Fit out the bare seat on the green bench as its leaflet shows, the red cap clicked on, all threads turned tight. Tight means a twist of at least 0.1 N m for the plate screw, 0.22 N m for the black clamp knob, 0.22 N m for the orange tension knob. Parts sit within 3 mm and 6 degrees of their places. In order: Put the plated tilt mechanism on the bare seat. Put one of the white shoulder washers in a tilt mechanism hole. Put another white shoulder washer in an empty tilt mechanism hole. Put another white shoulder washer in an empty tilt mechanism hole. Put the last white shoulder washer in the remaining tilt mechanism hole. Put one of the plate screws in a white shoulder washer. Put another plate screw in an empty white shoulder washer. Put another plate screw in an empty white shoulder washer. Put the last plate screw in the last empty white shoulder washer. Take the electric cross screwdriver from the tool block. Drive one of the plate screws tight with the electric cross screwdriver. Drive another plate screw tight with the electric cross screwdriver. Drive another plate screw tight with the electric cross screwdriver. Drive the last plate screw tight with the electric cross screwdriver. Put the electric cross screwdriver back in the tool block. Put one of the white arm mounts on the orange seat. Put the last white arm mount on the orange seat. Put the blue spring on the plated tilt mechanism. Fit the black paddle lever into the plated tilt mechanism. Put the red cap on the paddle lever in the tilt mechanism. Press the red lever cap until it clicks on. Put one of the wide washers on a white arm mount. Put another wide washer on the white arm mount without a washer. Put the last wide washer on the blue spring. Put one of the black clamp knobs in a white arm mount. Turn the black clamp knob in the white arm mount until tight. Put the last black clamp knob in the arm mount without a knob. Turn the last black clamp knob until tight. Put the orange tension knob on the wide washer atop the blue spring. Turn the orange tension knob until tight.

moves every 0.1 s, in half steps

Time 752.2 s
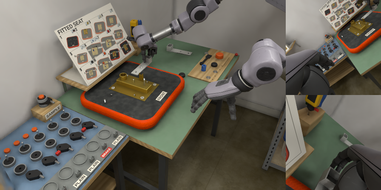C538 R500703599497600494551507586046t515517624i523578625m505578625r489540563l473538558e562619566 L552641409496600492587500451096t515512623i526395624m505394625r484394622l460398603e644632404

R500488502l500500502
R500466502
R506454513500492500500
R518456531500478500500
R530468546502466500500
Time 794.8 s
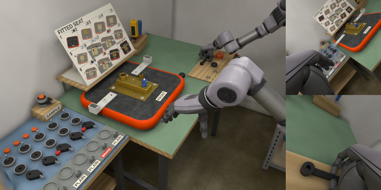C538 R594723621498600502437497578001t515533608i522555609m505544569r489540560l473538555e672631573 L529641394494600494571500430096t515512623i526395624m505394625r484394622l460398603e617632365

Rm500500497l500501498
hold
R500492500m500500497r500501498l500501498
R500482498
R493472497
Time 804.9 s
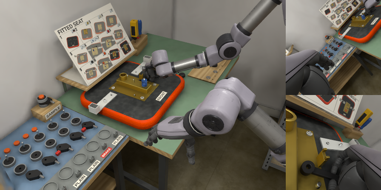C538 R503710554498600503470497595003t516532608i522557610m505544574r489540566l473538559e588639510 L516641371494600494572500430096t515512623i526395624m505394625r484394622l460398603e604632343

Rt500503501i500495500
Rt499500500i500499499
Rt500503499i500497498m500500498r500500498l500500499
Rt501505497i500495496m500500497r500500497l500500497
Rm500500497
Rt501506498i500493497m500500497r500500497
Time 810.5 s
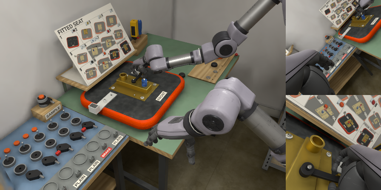C538 R489701550499600508436493577012t515527608i523565609m505543570r489540562l473538556e583636510 L516641371494600494572500430096t515512623i526395624m505394625r484394622l460398603e604632343

Rm500501505r500500505l500499504
hold
Rm500501502
hold
hold
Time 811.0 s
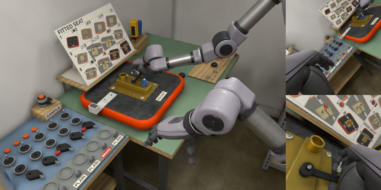C538 R489701550499600508436493577012t515528609i523565609m505544574r489540566l473538559e583636510 L516641371494600494572500430096t515512623i526395624m505394625r484394622l460398603e604632343

hold
hold
hold
hold
R505482503
R512464510498504502500
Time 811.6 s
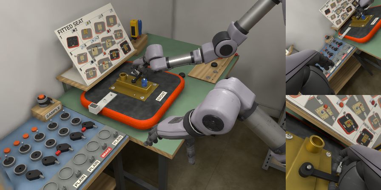C538 R490700550499600508436493577012t515528609i523565609m505544574r489540566l473538559e584637510 L516641371494600494572500430096t515512623i526395624m505394625r484394622l460398603e604632343

R534466531493512507500
R560476553488518512500
R576486566484522515500
R581492569485524517500
R574498562487524517500
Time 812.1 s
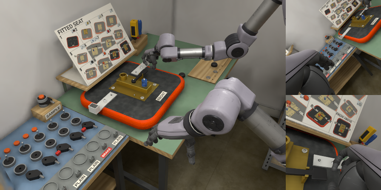C538 R504694563488599499450495587012t515528609i523565609m505544574r489540566l473538559e602644520 L516641372494600494572500430096t515512623i526395624m505394625r484394622l460398603e604632343

R564502556491520516500
R548508542494516511500
R533510529495510509500
R515506514
R505504505
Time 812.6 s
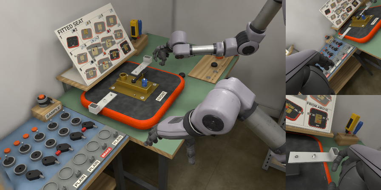C538 R516695572478597495462496592012t515528609i523565609m505544574r489540566l473538559e615645529 L516641371494600494572500430096t515512623i526395624m505394625r484394622l460398603e604632343

R500500500500502500500
R500500500
hold
hold
B499500499
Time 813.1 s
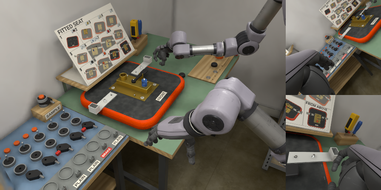C538 R516695572478597495463496593012t515528609i523565609m505544574r489540566l473538559e615645529 L516641371494600494572500430096t515512623i526395624m505394625r484394622l460398603e604632343

B492500490
B479499473
B465499455
B456499443
B453499439
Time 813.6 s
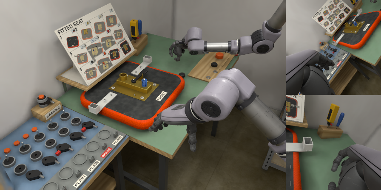C538 R545695586477597498474496596012t515528609i523565609m505544574r489540566l473538559e638645531 L521641386493600495563500422096t515512623i526395624m505394625r484394622l460398603e605632348

B456499443
B463499453
B476499469
B491500488
hold
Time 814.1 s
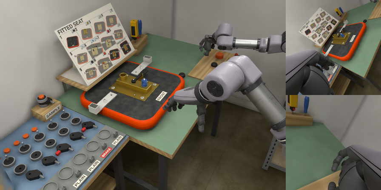C538 R583695597477597501488496599012t515528609i523565609m505544574r489540566l473538559e667645530 L531641403493600495551500414096t515512623i526395624m505394625r484394622l460398603e608632353

hold
hold
hold
hold
hold
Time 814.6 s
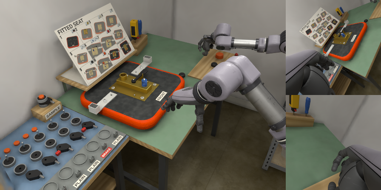C538 R581695597477597501488496599012t515528609i523565609m505544574r489540566l473538559e666645530 L529641403492600496551500414096t515512623i526395624m505394625r484394622l460398603e607632352

hold
R520504509500506502500t500496500i500504500
R542508521499512504500
R569512533499518506500
R582516539499522508500
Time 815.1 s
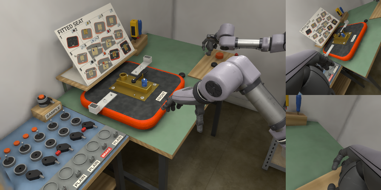C538 R589697601475597503496496600017t515524609i523569609m505544574r489540566l473538559e673645532 L529641403493600496551500414096t515512623i526395624m505394625r484394622l460398603e607632352

R590520541498524511500
R591518543500526510500
R591518545500526510500
R593520545500526510500
R593520543502526510500
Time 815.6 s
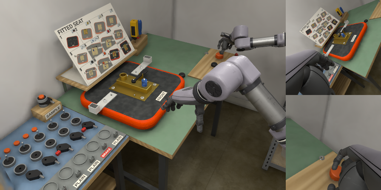C538 R613702613467594509520497598018t515524609i523569609m505544574r489540566l473538559e692639540 L529641403493600496551500414096t515512623i526395624m505394625r484394622l460398603e607632352

R593520543502526510500
R590522541501526508500
R593522543501526508500
R588524542504524510500
R586524540504524510500
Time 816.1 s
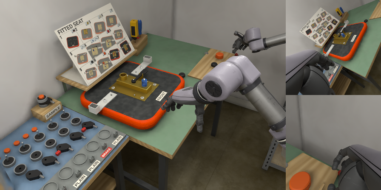C538 R638708624462590520543498590018t515524609i523569609m505544574r489540566l473538559e704632545 L529641403493600496551500414096t515512623i526395624m505394625r484394622l460398603e607632352

R577524535503522508500
R566522531503520506500
R544518519503512504500
R526516510502508502500
R511510504
